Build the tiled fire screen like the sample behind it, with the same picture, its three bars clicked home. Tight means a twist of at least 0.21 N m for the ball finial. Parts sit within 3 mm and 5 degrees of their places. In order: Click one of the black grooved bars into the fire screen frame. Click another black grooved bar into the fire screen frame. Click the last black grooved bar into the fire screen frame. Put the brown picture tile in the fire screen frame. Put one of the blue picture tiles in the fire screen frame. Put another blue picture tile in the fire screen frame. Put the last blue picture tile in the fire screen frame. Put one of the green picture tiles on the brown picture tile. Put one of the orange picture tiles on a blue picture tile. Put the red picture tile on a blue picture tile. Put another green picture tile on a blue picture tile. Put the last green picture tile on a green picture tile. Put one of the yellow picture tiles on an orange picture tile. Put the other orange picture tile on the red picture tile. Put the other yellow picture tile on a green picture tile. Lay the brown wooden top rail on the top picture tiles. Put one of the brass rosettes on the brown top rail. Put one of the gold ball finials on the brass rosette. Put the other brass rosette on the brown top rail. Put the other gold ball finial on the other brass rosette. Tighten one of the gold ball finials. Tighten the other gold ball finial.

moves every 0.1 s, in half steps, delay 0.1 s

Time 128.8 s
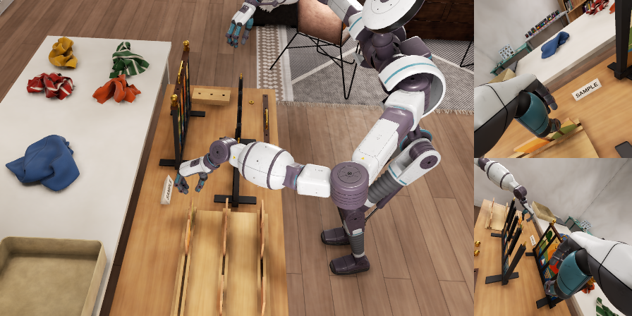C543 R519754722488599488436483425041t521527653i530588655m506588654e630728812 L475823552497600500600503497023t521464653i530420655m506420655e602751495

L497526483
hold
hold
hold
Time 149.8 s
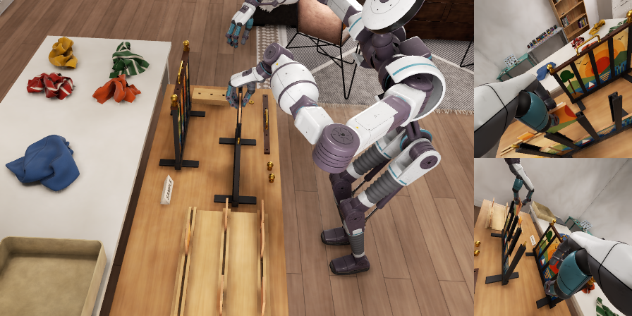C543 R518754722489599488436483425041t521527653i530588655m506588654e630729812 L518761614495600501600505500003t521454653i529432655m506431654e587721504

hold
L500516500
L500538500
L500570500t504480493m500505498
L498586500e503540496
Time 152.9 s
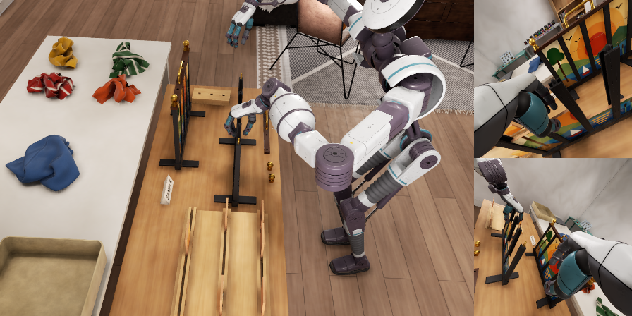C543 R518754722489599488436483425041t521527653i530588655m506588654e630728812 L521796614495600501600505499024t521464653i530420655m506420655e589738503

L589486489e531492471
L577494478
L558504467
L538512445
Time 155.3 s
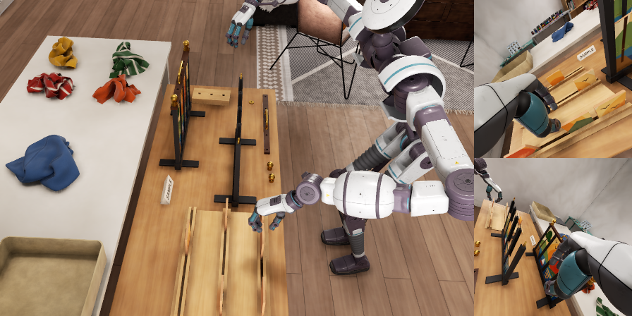C543 R519754722488599488436483425041t521527653i530588655m506588654e630729812 L544818504496600501600504498024t521464653i530420655m506420655e677730470

L495528386
L495526384
L497526384
L495524388
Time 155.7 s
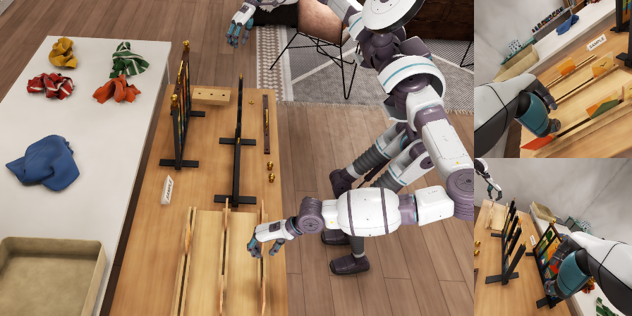C543 R519754722488599488436483425041t521527653i530588655m506588654e630729812 L543823481497600500600503497024t521464653i530420655m506420655e677731470

L496524394
L494520416
L498514439
L499508469
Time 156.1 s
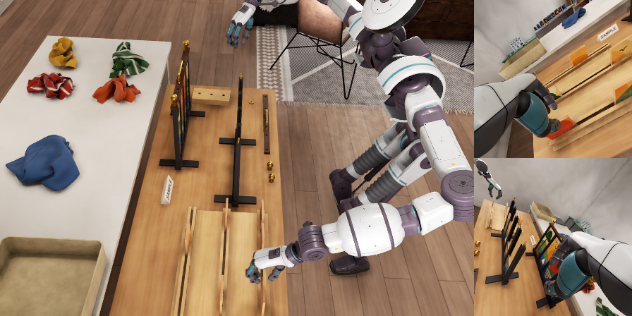C543 R519754722488599488436483425041t521527653i530588655m506588654e630729812 L541828460497600500600503497024t521464653i530420655m506420655e674732470

hold
hold
hold
hold
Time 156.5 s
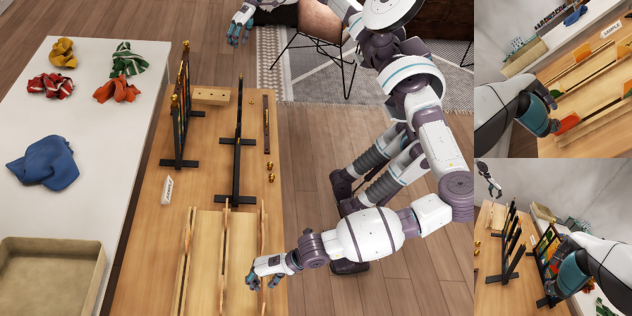C543 R519754722488599488436483425041t521527653i530588655m506588654e630729812 L541829456497600500600503497024t521464653i530420655m506420655e673733470

L500514500t500498500i500502500m500502500
L502528500t500496499i500504499m500501499
L502546502500502498500t501492498i500506498m500502499
L500550502t500499500i500501500m500501500
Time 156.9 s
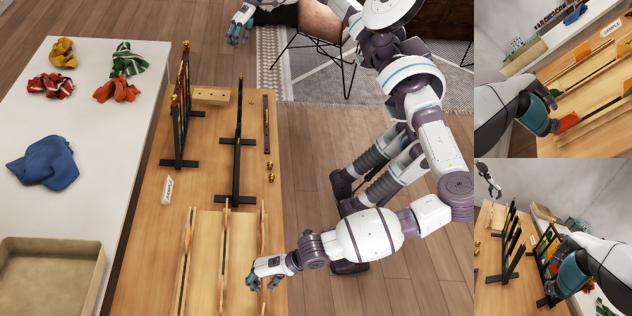C543 R519754722488599488436483425041t521527653i530588655m506588654e630729812 L542831456497600500600503497021t521463653i530422655m506421654e672733470

L502546502
L502532502i500498501
L502518502
L500506500
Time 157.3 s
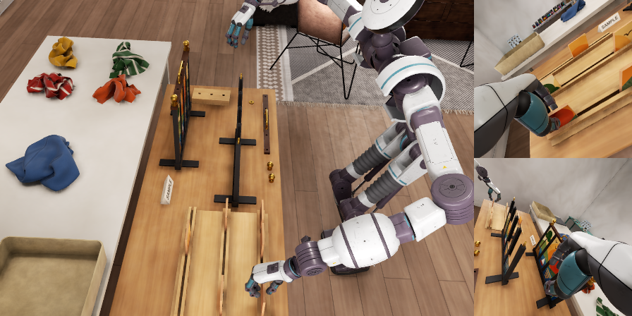C543 R518754722489599488436483425041t521527653i530588655m506588654e630729812 L542840457497600500600502496018t521461653i530423655m506422654e669736470

hold
Lt500498500i500502500m500502500
Lt500495500i500506500m500505500
L500500500t500495500
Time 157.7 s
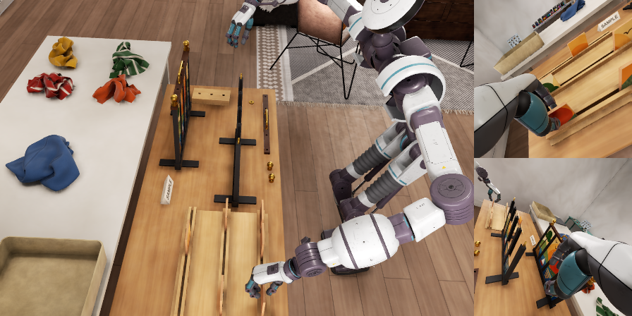C543 R519754722488599488436483425041t521527653i530588655m506588654e630729812 L542841457497600499600503496017t521460653i530424655m506423654e669736470

Lt500495500i500506500m500505500
Lt500496500i500506500m500505500
Lt500496500i500506500m500505500
Lt500501500i500501499m500505500
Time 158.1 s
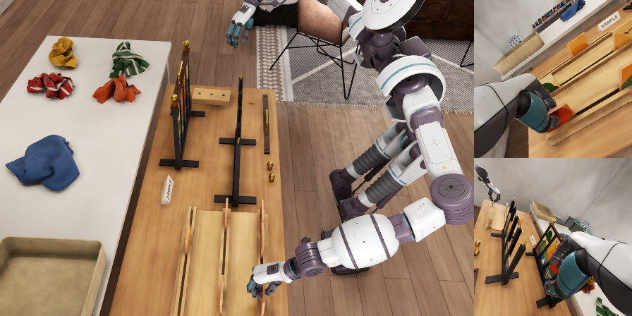C543 R519754722488599488436483425041t521527653i530588655m506588654e630729812 L542841457497600499600503496006t522456654i530430656m506429655e669736470

Lt500496498i500505498m500501499
Lt501487496i500509497m500502498
Lt502480494i500512496m500503498
Lt502479493i499514495m500505498
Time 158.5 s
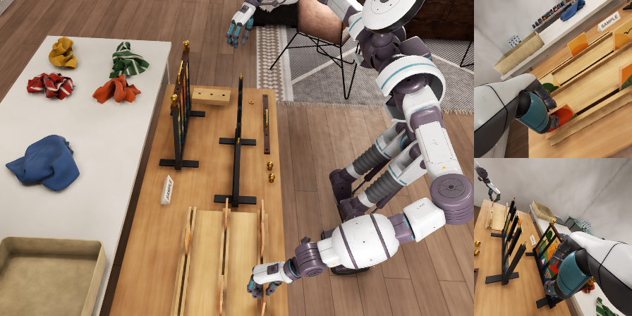C543 R519754722489599488436483425041t521527653i530588655m506588654e630729812 L542841457497600499600503496004t522455653i530432655m506431654e669736470

hold
hold
L500480500
L500460502
L498444510
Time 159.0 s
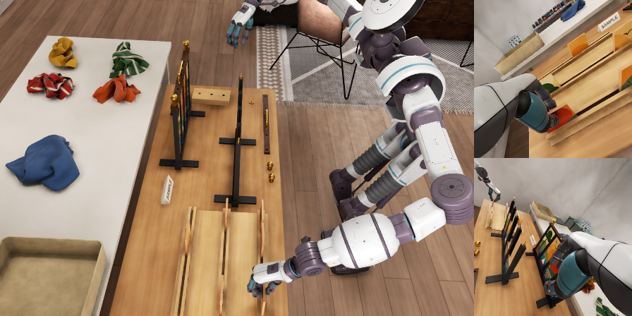C543 R518754722489599488436483425041t521527653i530588655m506588654e630729812 L542839457497600500600503496003t521454653i529432655m505431654e669736470

L498442526
L495436552
L491432576
L490434594
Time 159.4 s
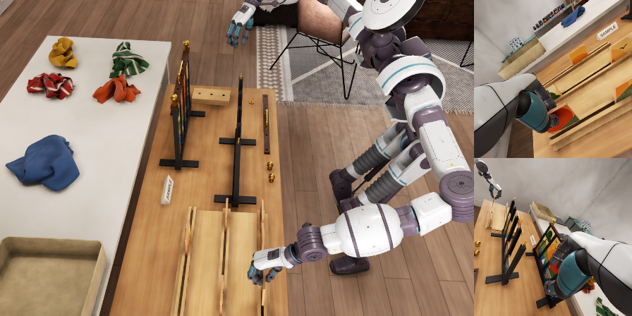C543 R519754722489599488436483425041t521527653i530588655m506588654e630729812 L541827464497600499600503496003t521454653i529432655m505431654e673732470

L490438598
L489442602
L489444602
L489442602
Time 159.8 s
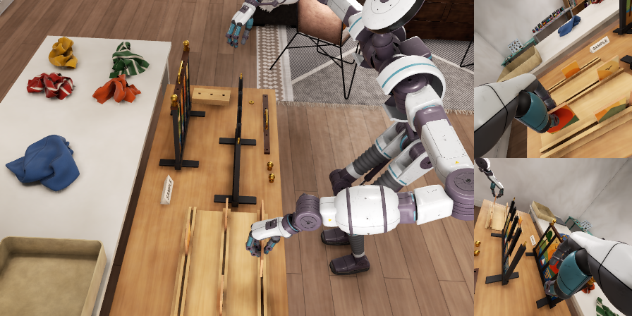C543 R519754722489599488436483425041t521527653i530588655m506588654e630729812 L539815483497600499600503496003t521454653i529432655m505431654e676730470

L491444602
L491442604
L493444602
L493444602
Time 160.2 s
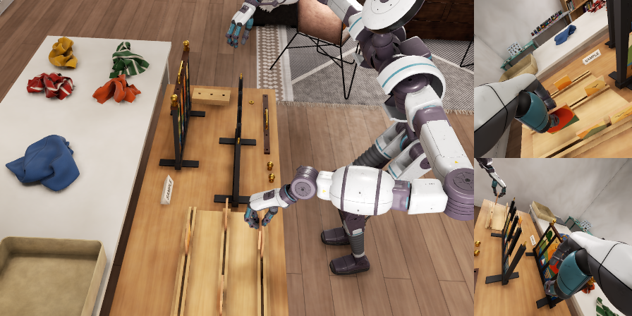C543 R519754722489599488436483425041t521527653i530588655m506588654e630729812 L537803504497600500600503496003t521454653i529432655m505431654e674730470

L493444602
L491444602e456502499
L491442602502500500500e449500502
L491442602e447500501
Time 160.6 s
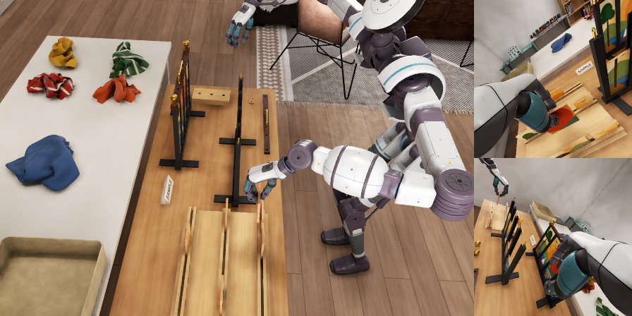C543 R519754722489599488436483425041t521527653i530588655m506588654e630729812 L536792524497600500600503496003t521454653i529432655m505431654e667731470

L495446603
L493442600
L493444602
L491444602
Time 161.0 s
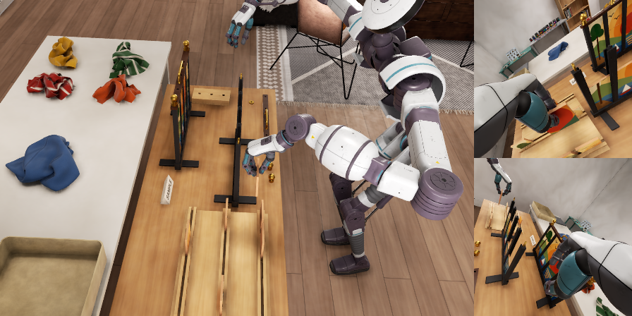C543 R519754722489599488436483425041t521527653i530588655m506588654e630729812 L534781545497600501600503496003t521454653i529432655m505431654e655732471

L493446604e408494519
L491446604e400490526
L491448604e400488528
L488448606e392486537
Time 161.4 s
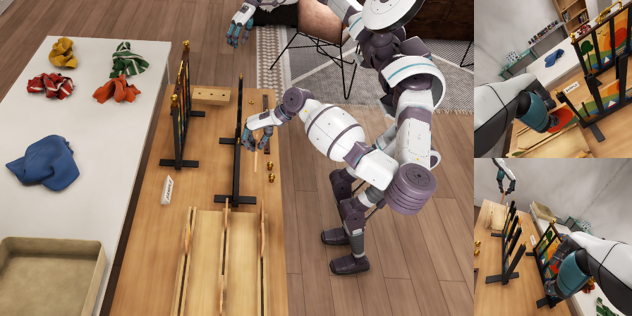C543 R518754722489599488436483425041t521527653i530588655m506588654e630729812 L533770566497600501600503496003t521454653i529432655m505431654e637731475

L488454606
L486452607t503481494m501506497
L486456607
L484458607e389476567
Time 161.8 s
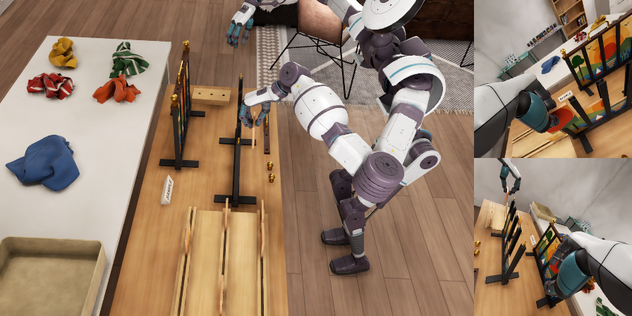C543 R518754722489599488436483425041t521527653i530588655m506588654e630729812 L531760587497600501600503496003t521454653i529432655m506431654e616729483

L482460608e395472568
L479466610e398470576
L479470610
L477474612
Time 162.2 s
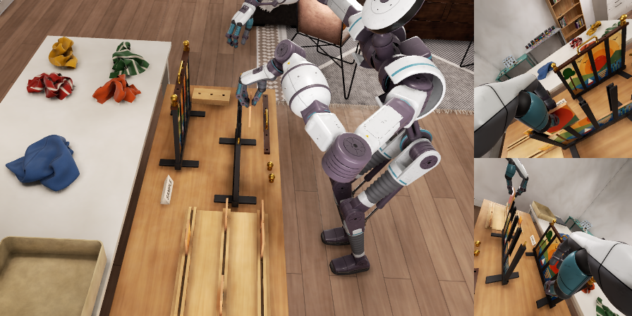C543 R519754722489599488436483425041t521527653i530588655m506588654e630729812 L527753609497600501600503496003t521454653i529432655m506431654e594724498

L475478611
L471486609e422478590
L471490601
L476492581502500502500
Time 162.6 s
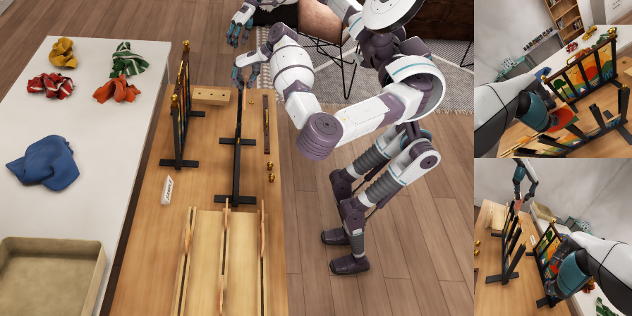C543 R518754722489599488436483425041t521527653i530588655m506588654e630729812 L522749631497600500600503496003t521454653i529432655m506431654e576720516

L484498556
L492500525
hold
hold
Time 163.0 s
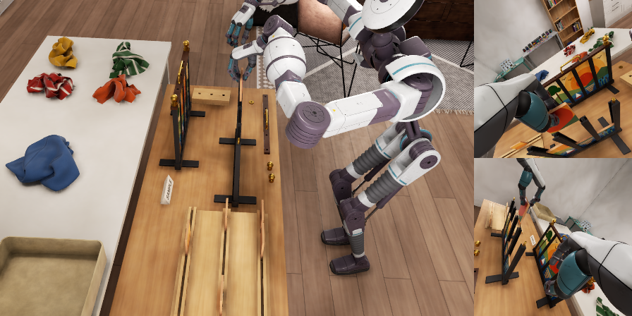C543 R518754722489599488436483425041t521527653i530588655m506588654e630728812 L519749641497600501600503496003t521454653i529432655m506431654e569718528

hold
hold
hold
hold
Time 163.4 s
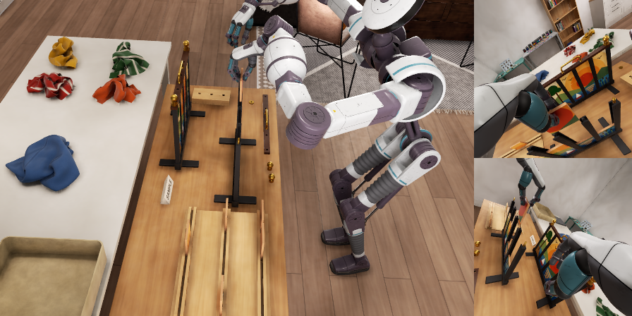C543 R519754722489599488436483425041t521527653i530588655m506588654e630728812 L519749641496600501600504496003t521454653i529432655m506431654e569719527

hold
L501504496504496501500
L499512492508494503500
L498518488510494502500
L498518488510498502500
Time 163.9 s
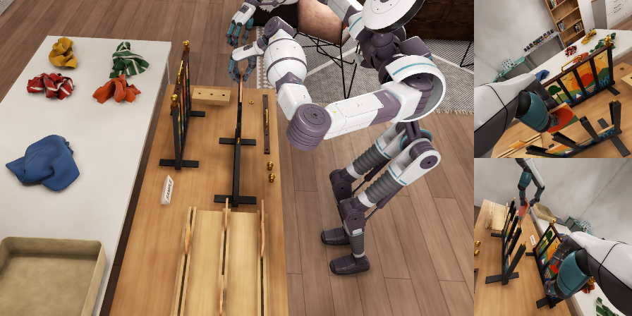C543 R519754722488599488436483425041t521527653i530588655m506588654e630728812 L519750641496600503600505499003t521454653i529432655m506431654e569720526

L499516492512500500500
L501516496512500500500
L500516500510500500500
L502516500e505510495
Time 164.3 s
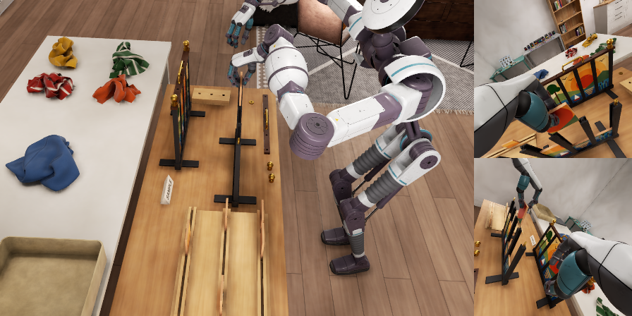C543 R518754722489599488436483425041t521527653i530588655m506588654e630728812 L519753639495599511600505500003t521454653i529432655m506431654e572725522

L500512498500500500500e503500496
L501506496496500499500
L500504500492500501500
L501506506488500500500
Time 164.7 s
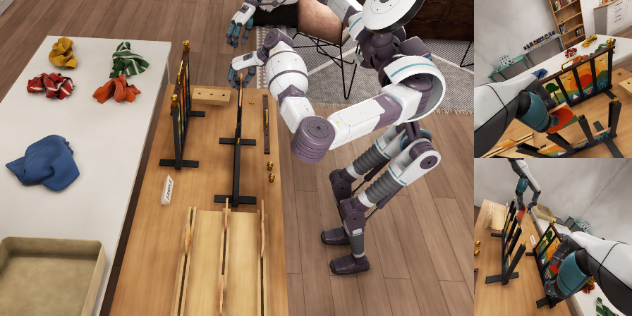C543 R518754722489599488436483425041t521527653i530588655m506588654e630729812 L519756639495599512600505500003t521454653i529432655m506431654e573727521

L500512512486500500500
L500516514486500500500
L500520512490500500500
L500520510494500501500
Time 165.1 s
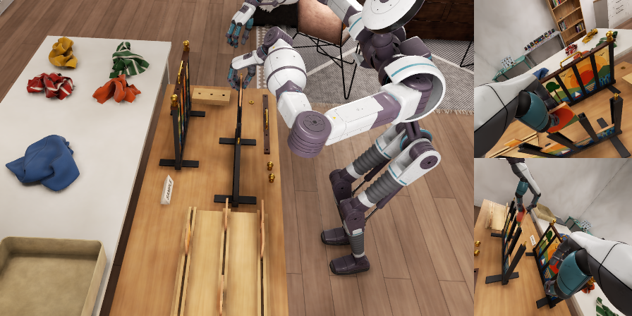C543 R519754722489599488436483425041t521527653i530588655m506588654e630729812 L519758640495600504600505500003t521454653i529432655m506431654e570725525

L501514504
hold
hold
hold
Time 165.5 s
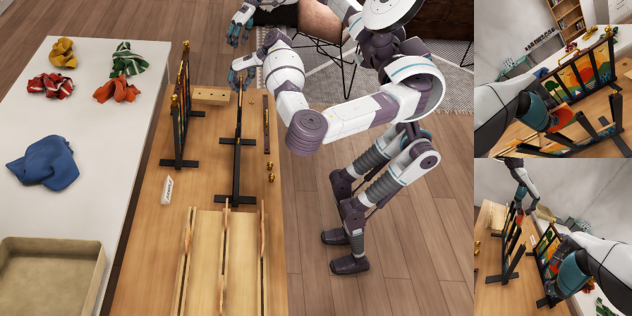C543 R518754722489599488436483425041t521527653i530588655m506588654e630729812 L519761641495600501600505499003t521454653i529432655m506431654e568726527

L500518502
L500538500e503516496
L500568500e503532496
L500584498e505542495
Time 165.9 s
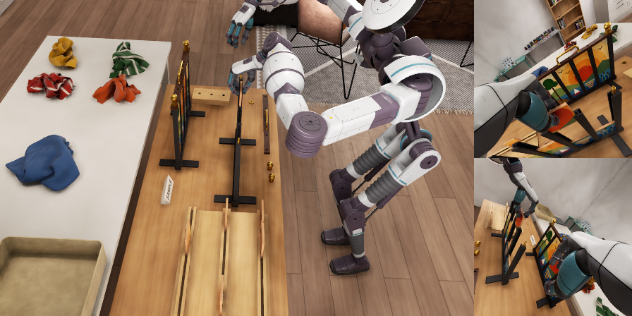C543 R519754722488599488436483425041t521527653i530588655m506588654e630729812 L519766642495600501600505499003t521454653i529432655m506431654e569727527

L502602498e505556497
L500600500500500500500e507558495
L500604500e507558497
L500600500e508554499
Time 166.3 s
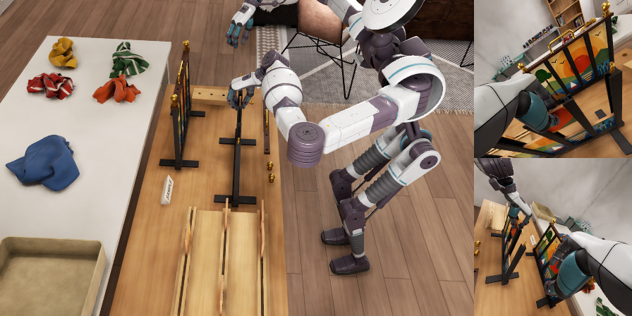C543 R518754722489599488436483425041t521527653i530588655m506588654e630729812 L519786642495600501600505499003t521454653i529432655m506431654e569737526

L500590498e508548499
L500572500e509542497
L502552498e506530499
L502534500t502486495i500511496m500505498e504518501
